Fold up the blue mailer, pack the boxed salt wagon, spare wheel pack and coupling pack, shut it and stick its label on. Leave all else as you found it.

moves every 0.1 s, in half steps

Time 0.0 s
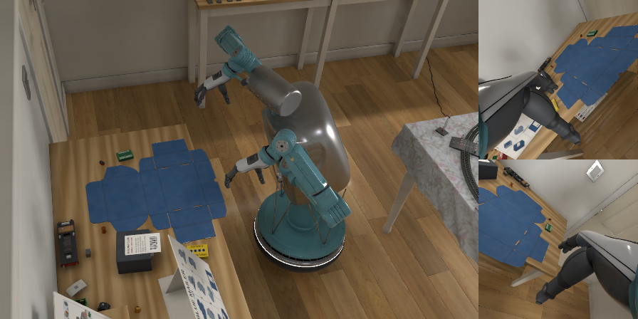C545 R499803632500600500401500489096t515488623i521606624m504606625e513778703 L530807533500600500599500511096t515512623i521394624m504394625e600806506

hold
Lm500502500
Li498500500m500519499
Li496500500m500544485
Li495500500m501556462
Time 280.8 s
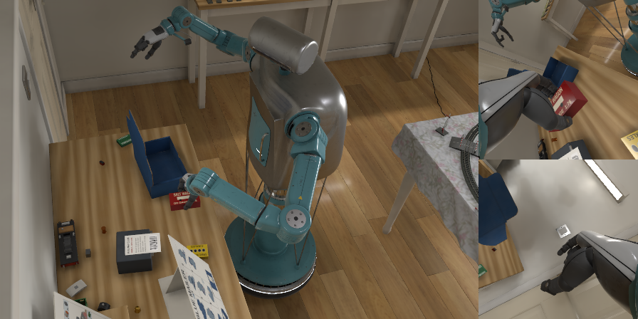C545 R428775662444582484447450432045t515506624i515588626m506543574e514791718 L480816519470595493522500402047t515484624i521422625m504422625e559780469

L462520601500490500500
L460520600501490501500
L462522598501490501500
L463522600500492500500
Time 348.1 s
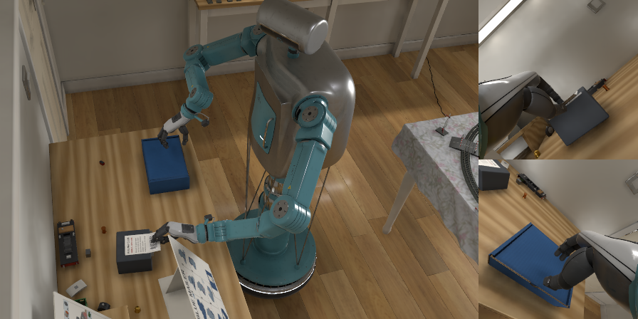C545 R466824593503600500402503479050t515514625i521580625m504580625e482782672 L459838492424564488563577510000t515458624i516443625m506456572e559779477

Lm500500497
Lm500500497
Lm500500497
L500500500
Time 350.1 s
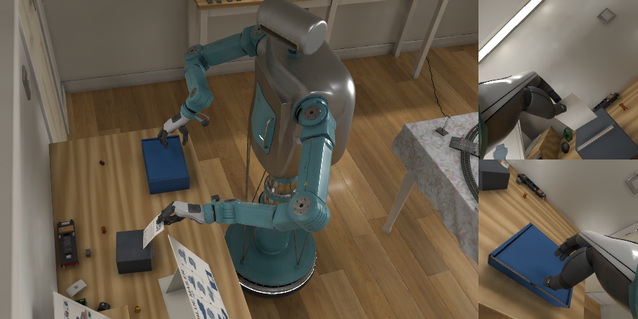C545 R466824593503600500402503478050t515514625i521580625m504580625e482782672 L464813492424564488563577510000t515457624i516446625m506455565e570765469

E391528
E375533
E375533
E391529
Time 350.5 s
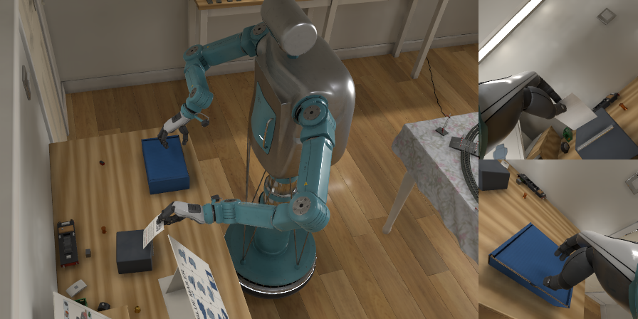C545 R466824593503600500402503478050t515514625i521580625m504580625e482782672 L464813492424564488563577510000t515457624i516446625m506455565e570765469

Lt502496499 E420521
hold
hold
hold
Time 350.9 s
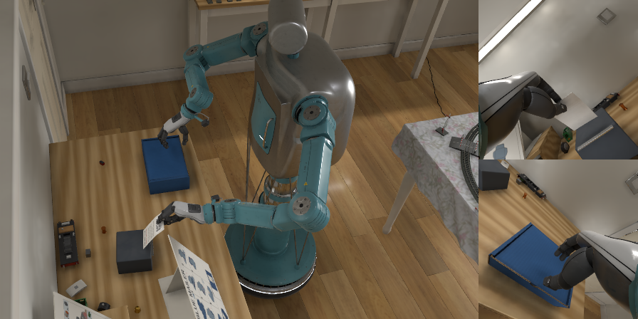C545 R466824593503600500402503478050t515514625i521580625m504580625e482783672 L464813493424564488563577510000t516457624i516446625m506455565e570765469

hold
hold
Li501504499
Li501505498
R494500506500494500500t500505500i500495500m500496500 L499492514i501504498
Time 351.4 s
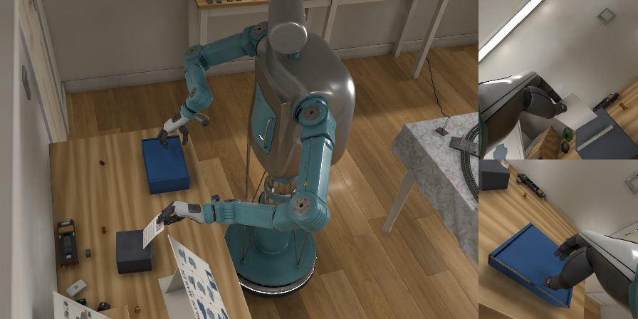C545 R466824593503600500402503478050t515514625i521580625m504580625e482783672 L464813493424564488563577510000t516457624i516446626m506455565e570765469

R481500519500482500500t500510500i500490500m500490500 L496472550498498502500t501496499i501505498
R469500531500470500500t501506499i500497500m500498500 L491456580498498504500
R463502538498466502500t500501499i500499500m500499500 L490452594e458508512
R463502538498466502500t500503500i500497500m500497500 L490456594500498504500e447512516
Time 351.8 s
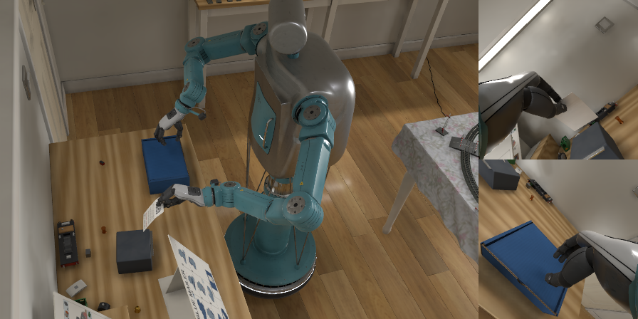C545 R461824598503600501407503463037t515521625i521573626m504574625e483778682 L463807504423563487562578510000t516457624i517446625m506455565e565766470

R465500535500466500500t500508499i500493499m500496499 L490464596498496504500e437522525
R465500535500466500500t500499500i500498500m500499500 L490476598e433532533
R463500536498466502500t500501500i500499500m500499500 L490482600498498504500e430536543
R465500537498466502500t501509498i500494499m500496500 L490492604500498504500e426542555
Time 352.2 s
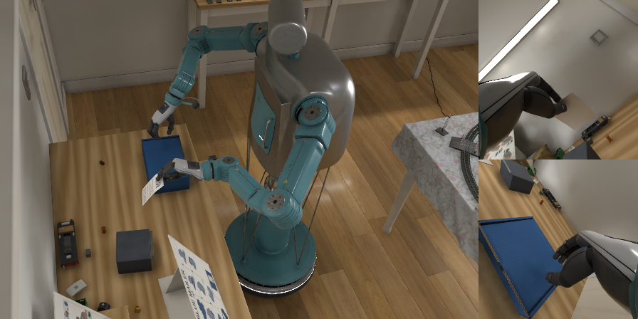C545 R453824606502600501421502438033t515523624i521570625m504572625e486772693 L460799528422561485560580511000t516457624i517446625m506455565e551772477

R465500537498466500500t500499500i500499500m500499500 L490498606500498504500e427544567
R465502535500466500500t500502500i500498500m500499500 L488500605498498504500e431546575
R463500536500466502500t499496501i500503500 L488500605498498506500e433542583
R463500536500466502500i500502500m500499500 L490504604500496506500e440540589
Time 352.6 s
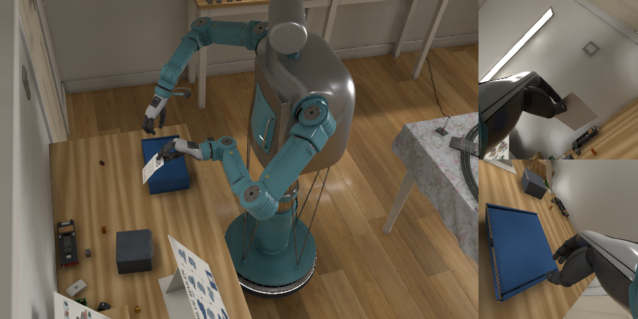C545 R445825614501600501439501421028t515526624i521568625m504570625e488766699 L458799551420558483557582511000t516457624i517446625m506455565e536782493

R464500538498464502500 L490510604e448536592
R471502531498470500500t500499500 L490520600498498504500e460536594
R483500517500484500500 L490532594e470534593
L492542590500498504500e480532593
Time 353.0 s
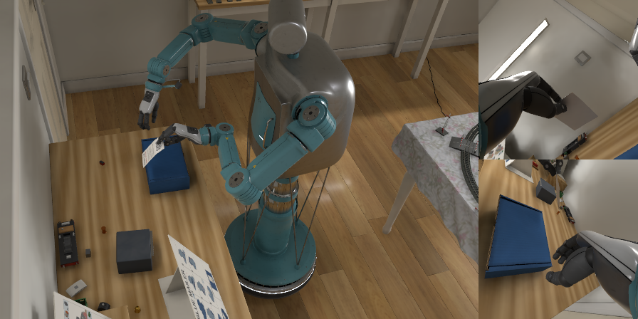C545 R439825620500600500456500410030t515524624i521569625m504569625e488764701 L456803572419555481554583512000t516457624i517446625m506455565e526789513

L494552586e490532594
L494560586500498502500
L491564584498500504500e518542599
L493554570e529540585
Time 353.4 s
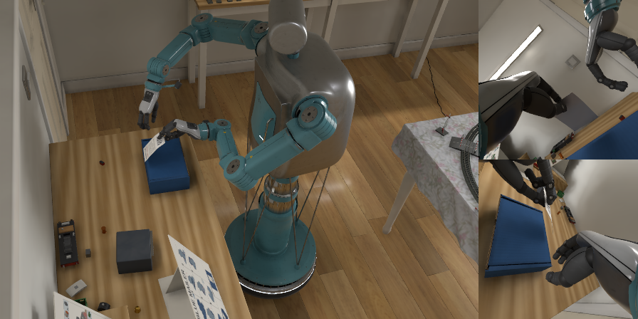C545 R439824620500600500456500410030t515524624i521569625m504569625e488764701 L454814589418553479552585513000t516457624i517446625m506455565e527797535

L498530538500500500500e522524547
hold
hold
hold
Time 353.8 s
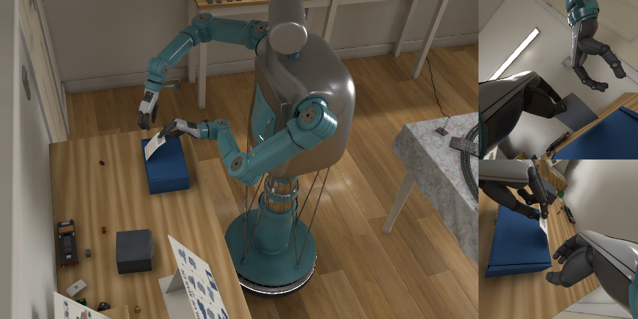C545 R439825620500600500456500410030t515524624i521569625m504569625e488764701 L454819596418553479551585513000t516457624i517446625m506455565e530800541

hold
hold
R500500502
hold
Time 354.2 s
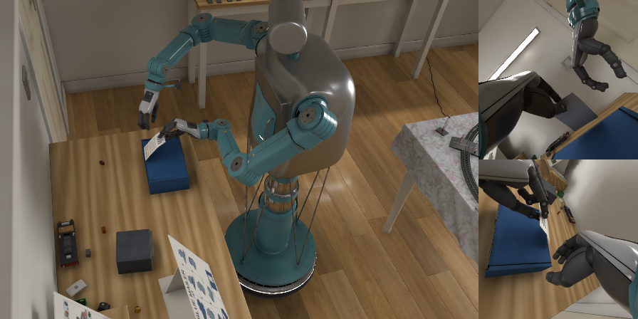C545 R439825620500600500456500410030t515524624i521569625m504569625e488764701 L454819596418553479551585512000t516457624i517446625m506455565e530800541

hold
hold
R509504464500494500500 L512512504500500502500e514512505
R517508429500486500500 L522522507e530526509
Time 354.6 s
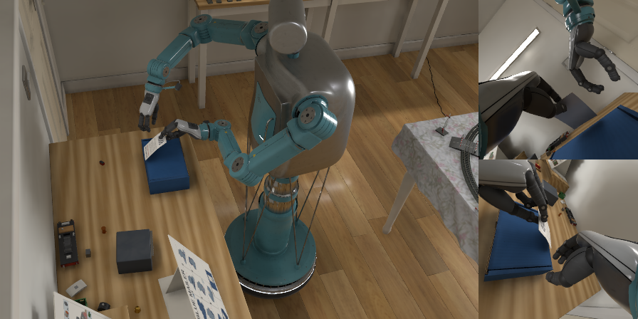C545 R440825615500600500459500409030t515524624i521569625m504569625e487764699 L456821596417552479551585512000t516457624i517446625m506455565e531801541

R519510419500486500500 L526526507500500504500e537530513
R517510429500488500500 L524528505498500506500e537528513
R514512439500488500500 L522530505498500506500e537524515
R514514445500488500500 L520534505498500506500e535522517
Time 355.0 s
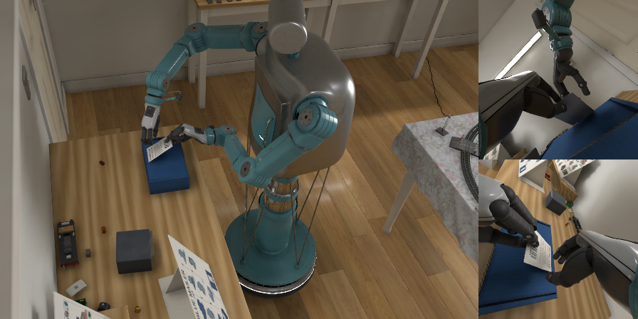C545 R443828601500600500468501405030t515524624i521569625m504569625e481768688 L460827597416549479548587512000t516457624i517446625m506455565e538807544

R512518451500490502500 L518534505498500506500e527516517
R508524462498492502500 L514532503e523514515
R505530476 L508520502e516508509
R504534490
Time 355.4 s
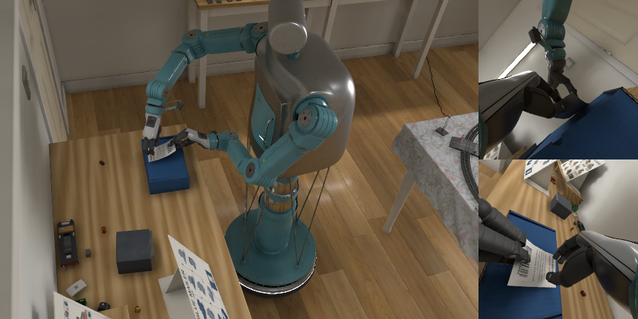C545 R445832594500600500473500404030t515524624i521569625m504569625e480771682 L463832598414547478546588511000t516457624i517446625m506455565e543810547

R500530496
R500524500
R500522500
R500520500
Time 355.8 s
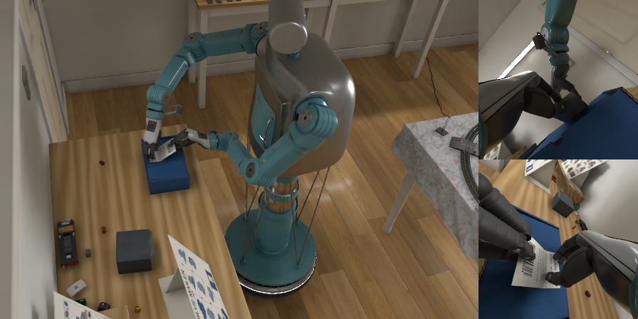C545 R445837593499600499473499404030t515523624i521569625m504568625e480774680 L463832598414547478546588511000t516457624i517446625m506455565e544810547

R500518502502500500500
hold
hold
Rt500506499i500499500m500500501 L500500502t501497499i500503499
Rt501509499i500497500 Lt501500500i500501500
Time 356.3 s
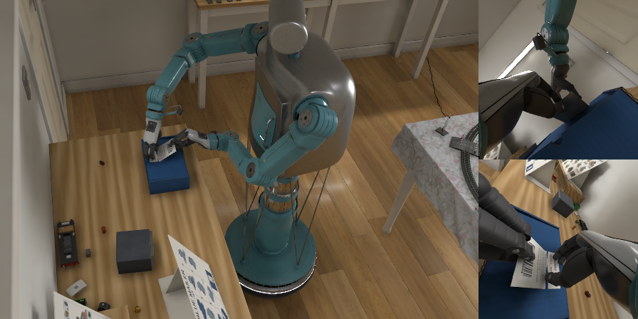C545 R445838593499600500473499404030t515523624i521568625m504568624e480774680 L463832598414547478546588511000t516458624i517446625m506455565e544810547

Rm500499500 Lt500501500i500499500
Lt500502500i500498500
Rt500503499m500501500 Lt500502500i500497500
Rt500501500i499500500 Lt500503500i499496500
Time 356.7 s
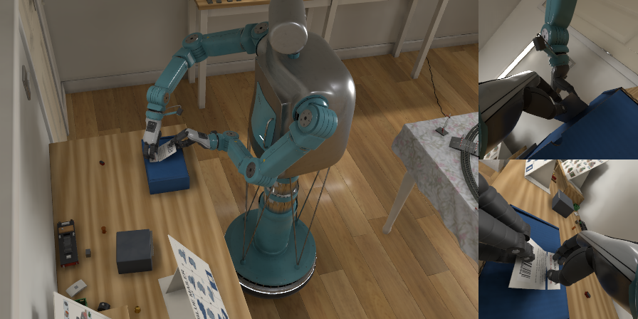C545 R445838593499600499473499404022t516529624i521567625m504566624e480774680 L463832598414547478546588511000t516460624i517444625m506455565e544810547

Rt500499500m500502501 Lt500509500i499494500m500500502
Rt500497501i500501501 Lt500510500m500501506
Lt499510499m500501506
Ri500502501m500502501 Lm500499504
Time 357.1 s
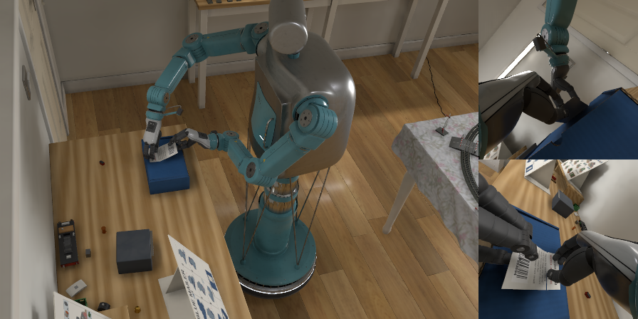C545 R445838593499600499473499404022t515529623i521566625m504567624e480774680 L463832598414547478546588511006t515468624i516439625m506456568e544810547

Rt500496501 Lm500500502
Lm500500502
Lt500499500m500500502
Lt500498500m500500502
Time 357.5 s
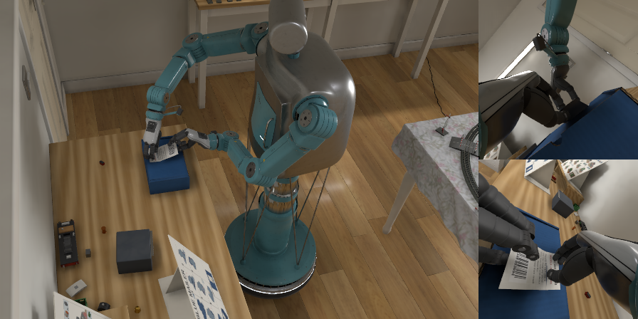C545 R445838593499600499473499404022t516529624i521566625m504567624e480774680 L463832598414547478546588511011t515473624i516438625m506456572e544810547

L500500500t500497500m500500502
Lt500497500
Lt500497501m500501501
L502500500t500497501
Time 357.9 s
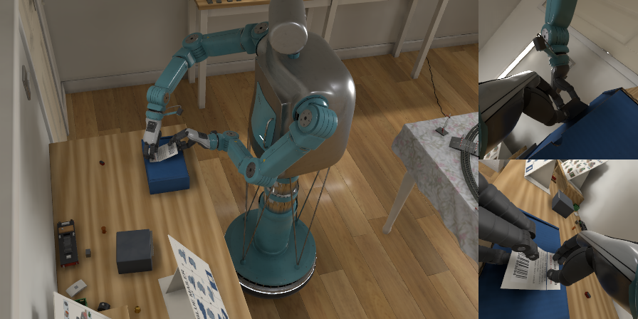C545 R445838593499600499473499404022t516529624i521566625m504567625e480774680 L463832598414547478546588511008t515470624i516438625m506456574e544810547

L510500502
L514500503t500498500
L518498507
L526496509t499497499
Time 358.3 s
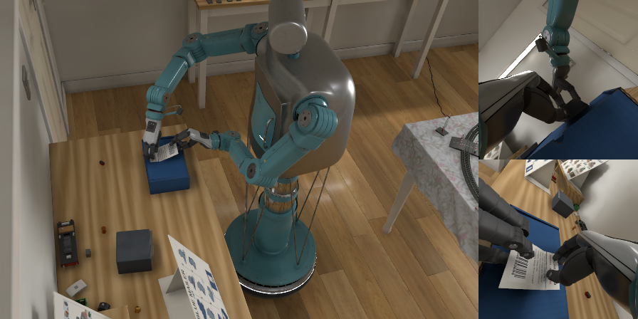C545 R445838593499600499473499404023t516528624i521566625m504567625e480774680 L466832599414547478546588511006t516468625i516438625m506457574e545811547

L528498507t499499499e526514501
L528500507e530516503
L532500509t500501500
R504508508 L530492491
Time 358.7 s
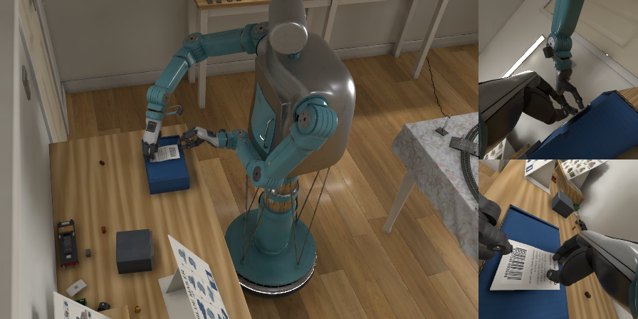C545 R445838593499600499473499404023t516529624i521566625m504568625e480774680 L472831600415547478546588511005t515467624i516438625m506457574e550813547

R510494508e498488510 L526482459
R524488509 L523474435
R542488510t500498500i500501500m500501500 L523470427
R545500512 L523470427
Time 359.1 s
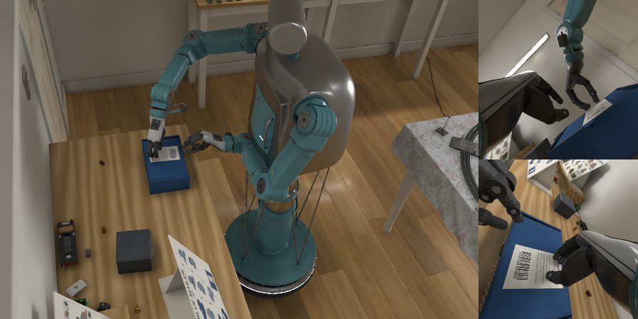C545 R450836595499600500473500404028t515526624i521569625m504569625e481773684 L478826589415547479546588511006t515468624i516438625m506457574e554815533

R524514507 L523472429
R504520502 L523472429e517486425
R500516498 L523472429e515482427
R504504502 L520478445
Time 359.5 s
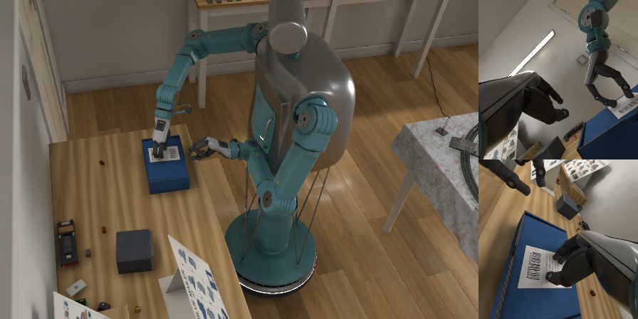C545 R453838595499600500473500404029t515524624i521568625m504569625e482774685 L483821575415547479546588511006t515468624i516438625m506457574e558812516

R512492506m500501501 L509490474
R528484509 L500498494
R553488514
R553502514
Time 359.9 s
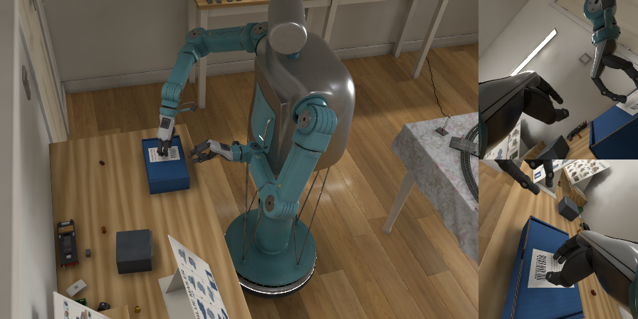C545 R458836597499600500473500404030t515524624i521569625m504570626e484773689 L484819570415547478546588511006t515468624i516438625m506457574e559811513

R528514507
R506518502
R500516500
R500512500
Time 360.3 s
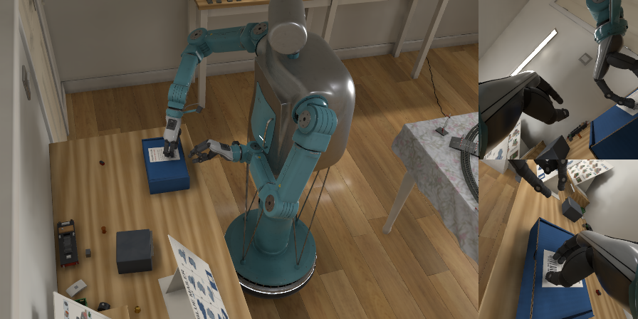C545 R463838598499600500473500404030t515524624i521569625m504569625e485775690 L484819570414547478546588511006t515468624i516438625m506457574e559811513

hold
R500510502
hold
hold
R498474510502502498500t500494500i501508500m500508500 Lt500506500i499494500
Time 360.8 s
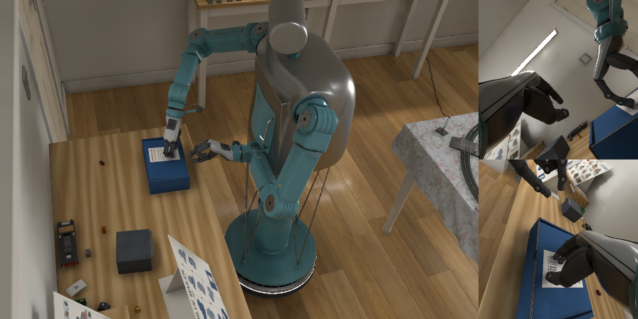C545 R463838598500600500473500404030t515524624i521569625m504569625e485775690 L484819570414547478546588511006t515468624i516438625m506457574e559811513

R495440520502504498500t500488500i501514500m500514500 Lt500512500i499488500
R484430545500510500500t500490500i500511500m500511500 Lt500512500i499488500
R477446573500518500500t500494500i500505500m500505500 Li500492500
R474456589500522500500t500499500e533452569
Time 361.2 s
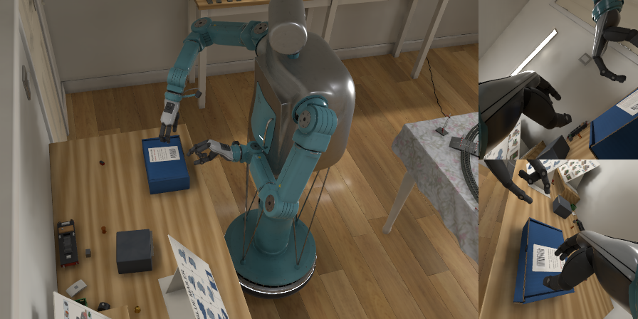C545 R460825610500600500463500407052t515514624i521581625m504581625e488768699 L484819570414547478546588511024t515480624i515426625m506457574e559811513

R472460593500522500500i500499500m500499500
R470462593500522500500i500499500
R474466587500520498500
R484480555500512498500
